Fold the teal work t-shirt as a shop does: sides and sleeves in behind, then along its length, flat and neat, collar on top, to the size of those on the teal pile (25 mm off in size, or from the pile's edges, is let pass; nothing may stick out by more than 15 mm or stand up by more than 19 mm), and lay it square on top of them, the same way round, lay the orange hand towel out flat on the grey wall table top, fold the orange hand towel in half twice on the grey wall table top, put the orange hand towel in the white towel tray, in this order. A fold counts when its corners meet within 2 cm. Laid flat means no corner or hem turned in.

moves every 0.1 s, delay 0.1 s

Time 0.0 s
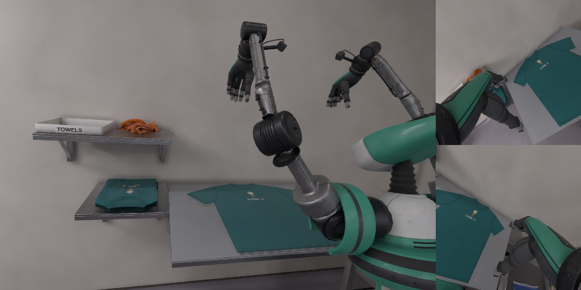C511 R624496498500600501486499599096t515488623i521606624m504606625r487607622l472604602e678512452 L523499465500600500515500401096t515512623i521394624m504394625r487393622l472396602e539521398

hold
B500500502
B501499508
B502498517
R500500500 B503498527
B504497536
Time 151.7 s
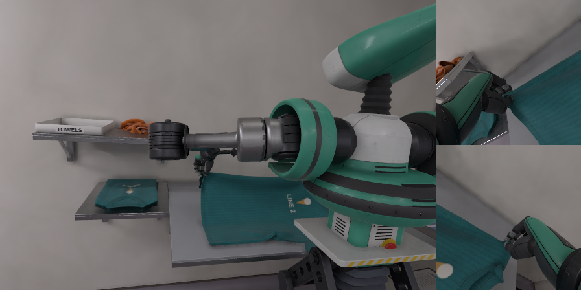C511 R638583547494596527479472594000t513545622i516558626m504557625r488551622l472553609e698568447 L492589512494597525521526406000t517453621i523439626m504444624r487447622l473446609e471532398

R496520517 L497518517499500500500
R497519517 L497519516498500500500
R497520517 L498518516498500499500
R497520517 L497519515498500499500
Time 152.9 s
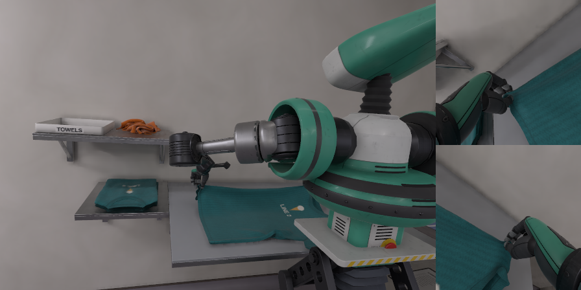C511 R633607568493596527479472594000t513545622i516558626m504557625r488551622l472553609e681574457 L488612531496599517522517404000t517452621i525440626m504445624r487447622l473446609e480542421

R496520518501500499500 L497518516497500500500l500501500
R496519518 L497517517497500500500
R496519518 L497517517t502478488
R497519518 L497517517498500500500
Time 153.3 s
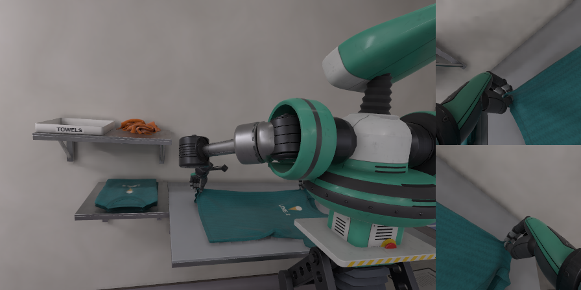C511 R631615576494596527478472593000t513545622i516558626m504557625r488551622l472553609e674573462 L486620538497599512522512403000t517452621i525440626m503446624r487448622l473446609e486545430

R496519519 L497517516
R496517519 L497515517499500500500
R497513516 L497512515m501507497r500501500
R498510513 L498509512
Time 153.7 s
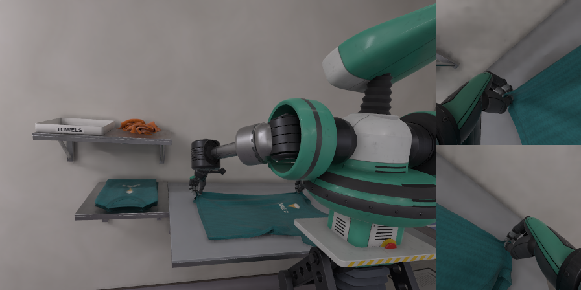C511 R629623584494596527478472594000t513545622i516558626m504557625r488551622l472553609e665570469 L485626545498600509522510403000t517452621i525440626m503445624r487448622l473447609e496548439

R499506509 L499506507i495521491
R499503506 L500504505
hold
R500500501
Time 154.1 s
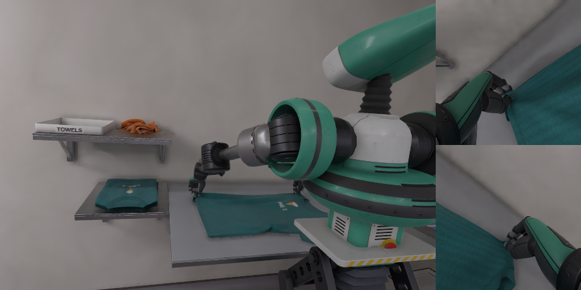C511 R628626588494596527478472594000t513545622i516558626m504557625r488551622l472553609e658566473 L484629548498600510522510403000t516452621i523440626m504446624r487449622l473447609e503551444

Lt503478488
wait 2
Li497522491
hold
L499500500
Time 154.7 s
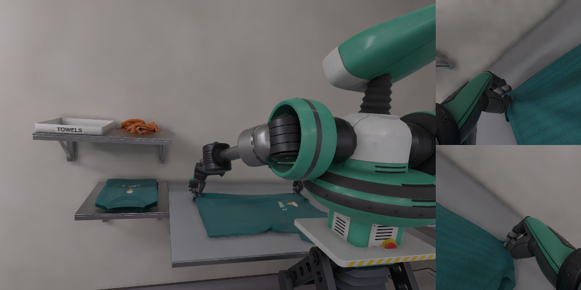C511 R628626588494596528479472593000t513545622i516558626m504557625r488551622l472553609e658566473 L484629549498599510522510403000t516452621i522439626m503446624r487449622l473447609e503551444

L499500501
hold
L500500500
hold
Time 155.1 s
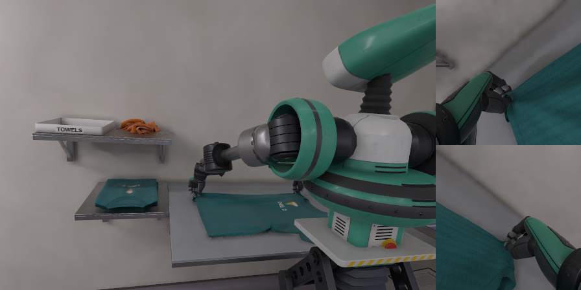C511 R628627588494596528479472593000t513545622i516558626m504557625r488551622l472553609e658566473 L484629549498599510522510403000t516452621i522439626m503446624r487449622l473447609e504551445

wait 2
R500500500
R500501500t505522489i503481493m501493497r500501500l500501500 L500500502502500500500t503482490i498520492m501505497r500499500l500499500
R500502500t503509497i504488496m501496499r500504500l500504500 L499500503504500500500t501494498i499513496m501502499r500496500l500496500
R500501501t502490502i504502499m500505500r500511500l500507500 L499500505507500501500t500514503i499500499m501492501r500489500l500490500
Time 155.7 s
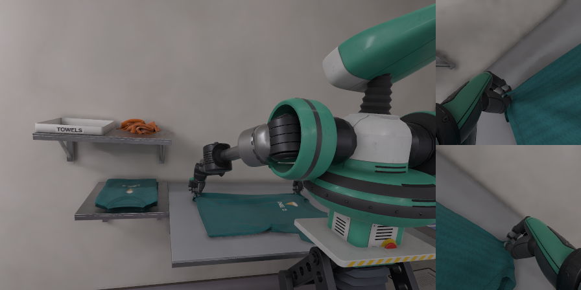C511 R629627588494596528479472593000t514545622i518558626m504557625r488552622l472554609e658566473 L484629549497599511522512403000t516452621i522439626m503445624r487449622l473446609e504551444

R499500502i502500499m500501500r500506500 L498499506508500502500t499521503i499495499m500488501r500485500l500488500
R499497502t500484502i501507499m500507500r500508500l500509500 L499499508509500502500t499524503i499493499m500487501r500489500l501492500
R499495501t500492501i500503500m500502500r500502500l500504500 L498499510510500502500t499514502m500493501r500494500l500493500
R500490501t500491500i500507500m500506500r500507500l500508500 L498499512511500502500t500504500i500498500m500498500
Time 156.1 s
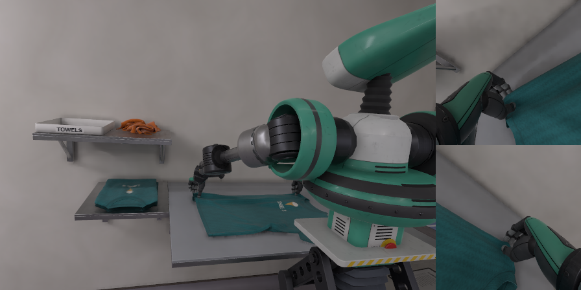C511 R628627589494596528479472593013t515533624i521561625m504561625r488561622l472563609e657565474 L483629553495597522521523405024t515472624i521435625m504433625r487434622l473435609e504552444

R501488500t500498500i500502500m500502500r500503500l500503500 L498498513511500502500i500499500r500498500l499496500
R501485499t500493500i500507500m500507500r500508500l500508500 L498495511509499502500
R501487498t500493500i500508500m500508500r500508500l500508500 L498493508l500499500
R500491498 L499494504502500500500
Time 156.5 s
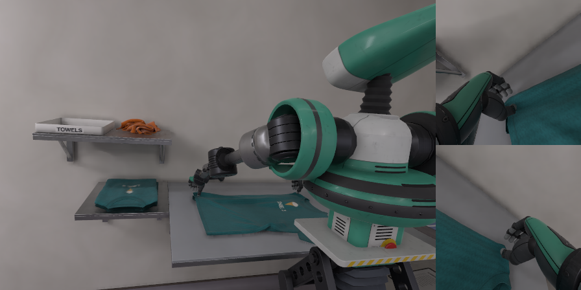C511 R629622589494596528479472593025t515527624i521567625m504567625r488567622l472570609e659566473 L482627558492593535521536409026t515474624i521433625m504433625r487432622l472430609e508555445

L499497501501500500500
R500499500
L500500500
hold
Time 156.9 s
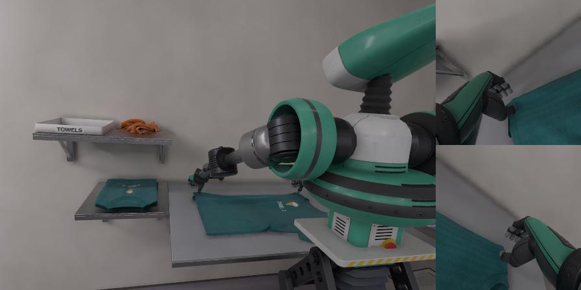C511 R628620588494596528479472593036t515522624i521572625m504572625r488573622l472575609e661566473 L482626558492593536521537409026t515474624i521433625m504433625r487432622l472430609e509555446

hold
R500497499t500499500m500501500r500501500 L502498498t500501500i500499500m500499500r500499500l500499500
R500494498499500500500t500497500i500502500m500502500r500502500l500502500 L502492498499501500500t500504500i500497500m500496500r500497500l500496500
R500489496 L501482496499500500500i500496500r500496500e476495487
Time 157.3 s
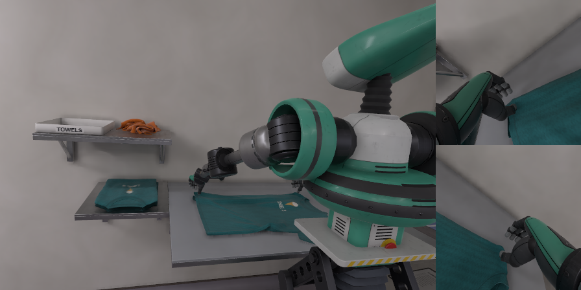C511 R628620588494596528479472594036t515522624i521572625m504573625r488573622l472575609e661566473 L483626558492593536521536409027t515474624i521432625m504432625r487432622l472430609e508555445

R500485494498500500500t500497500i500503500m500503500r500503500l500503500 L501474495498500500500e471491484
R501484489498500500500t500497500i500503500m500503500r500503500l500503500 L502472489497500499500t500505500i500495500m500495500r500495500l500495500e469490481
R502485485497500500500t500497500i500503500m500503500l500503500 L505475485495500499500t500503500i500497500m500497500r500497500l500497500
R503487479496500500500t500496500i500504500m500504500r500504500l500504500 L507481477494500499500t500507500i500494500m500494500r500494500l500494500
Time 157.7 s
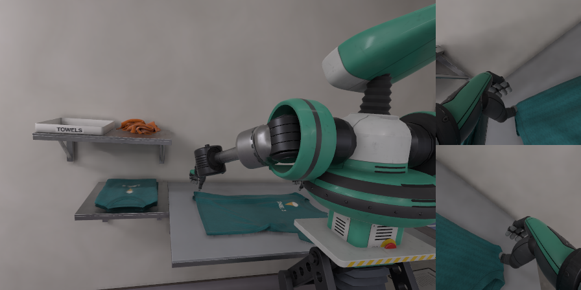C511 R629614585494597525479474594043t515518624i521576625m504576625r487577622l472578609e665567471 L483617555493594532521533408037t515479624i521427625m504427625r487426622l472424609e498553439

R504491473495500499500m500502500r500503500e524506486 L509488471494500499500t500503500i500498500m500498500r500498500l500498500
R506494466495500499500t500496500i500504500m500504500r500504500l500504500 L509492464493500498500t500507500i500494500m500494500r500494500l500494500
R507495461495500499500i500502500m500502500l500502500 L511494460493501498500t500502500i500498500m500498500r500498500l500498500
R508496457494500499500t500496500i500504500m500504500r500504500l500504500 L512495456493501498500t500506500i500494500m500494500r500494500l500494500
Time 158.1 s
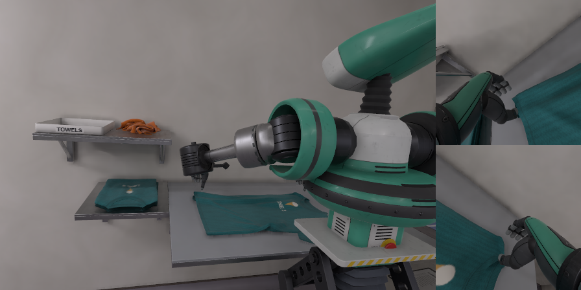C511 R631611573496598520479480596051t515514624i521580625m504580625r487580622l472583609e674570465 L487612543494597524522525406048t515485624i521422625m504422625r487421622l472419609e488550429

R508496456494500499500t500498500i500502500m500502500r500502500l500502500 L512497454493501498500t500502500i500498500m500498500r500498500l500498500e479489471
R508498456494499499500t500496500i500504500m500504500r500503500l501503500 L511499455492500498500t500505500i500495500m500495500r500495500l500495500e482487472
R508499458495499500500t500498500i500502500m500502500 L511501456493500498500t500502500i500498500m500498500r500498500l500499500e485488474
R508502460495500500500t500497500i500503500m500503500r500503500l500502500 L511503458493500498500t500504500i500496500m500496500r500496500l501498500
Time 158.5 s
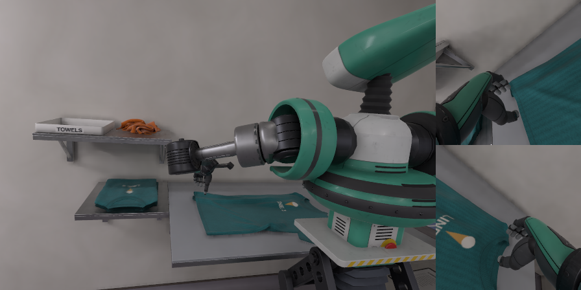C511 R635609556497599513478487597058t515510624i521584625m504584625r487584622l472586609e686572455 L492611525496599516522516404056t515489624i521418625m504417625r487417622l472414609e479546416

R508504461495500499500 L511506459493501498500t500502500i500498500m500498500r500498500l500499500
R508507461494500499500t500498500i500502500m500502500r500502500l500502500 L510508460494501498500t500503500i500497500m500497500r500497500l500498500
R508509461495500499500t500498500m500502500r500502500 L510511459494500499500l500498500
R507512461495500499500i500501500 L510513460494500499500t500502500i500498500m500498500r500498500l500498500
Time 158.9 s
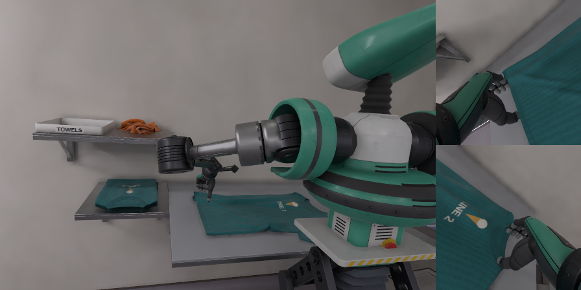C511 R638611540498600507478493597063t515508624i521586625m504586625r487586622l472589609e696571446 L497613508498600508522509403063t515492624i521414625m504414625r487414622l472412609e475542406

R507513462495500499500 L510514462495500499500
R507512468496500500500 L508513467496500499500
R506510474497500500500 L506511474496500499500
R504507483497500500500 L504508482
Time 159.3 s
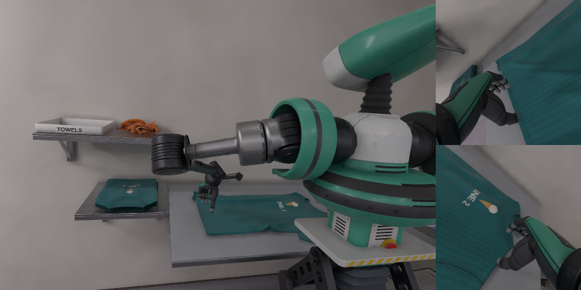C511 R641616525499600502478498598065t515507624i521586625m504587625r487587622l472589609e703569437 L501618493499600502523503403065t515493624i521413625m504413625r487413622l472411609e473540397

R502505489 L503505489
L502503495
R500501498
hold
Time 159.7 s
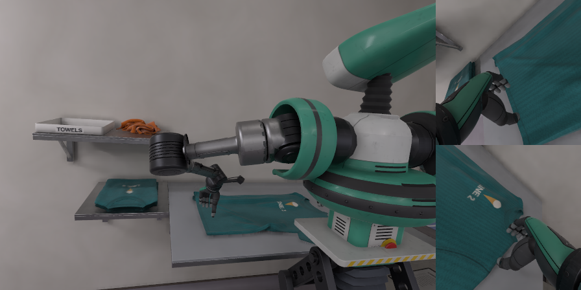C511 R642618521500600500478500598065t515507624i521586625m504587625r487587622l472589609e705568434 L502620489500600501522501403065t515493624i521413625m504413625r487413622l472411609e473539395

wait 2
R500503501 L499503501
R500508501 L498507502
R499514501 L497514504499500500500
R499518501500500499500 L497518505
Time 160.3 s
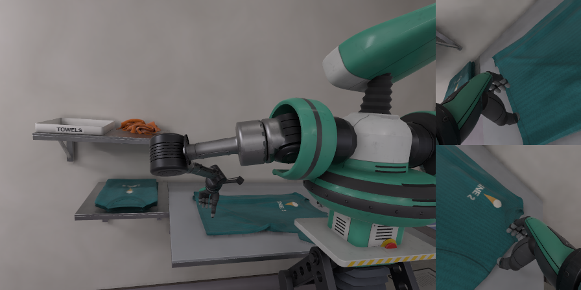C511 R642619521500600500478500598065t515507624i521586625m504587625r487587622l472589609e705568434 L502621490500600501522501403065t515493624i521413625m504413625r487413622l472411609e473540395

R499520501 L496520506
R499519502 L496520506
R499516501 L497516505
R499511501 L498511503500500500500
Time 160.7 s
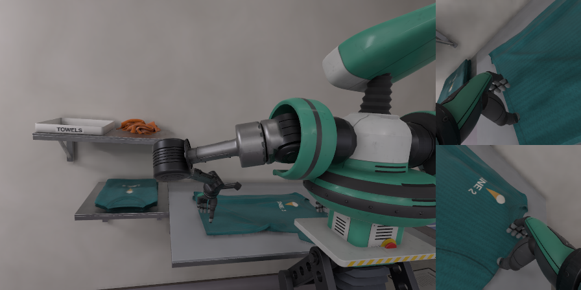C511 R642627522500600500478501598065t515507624i521586625m504587625r487587622l472589609e702571434 L500629492500600500522500403065t515493624i521413625m504413625r487412622l472411609e474544398

L499505501
hold
hold
hold
